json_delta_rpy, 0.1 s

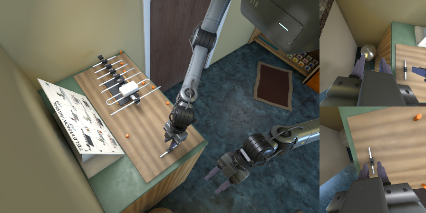R 419 77 98, 20 4 -98, 21 -98 0, 27. L 371 317 207, 63 11 -77, 17 -99 0, 44. Base. Camera 642 371 967, -25 -48 -84, -91 42 4

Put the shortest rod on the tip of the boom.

{"right": {"position": {"x": -0.5, "y": 0.9, "z": -7.3}}}
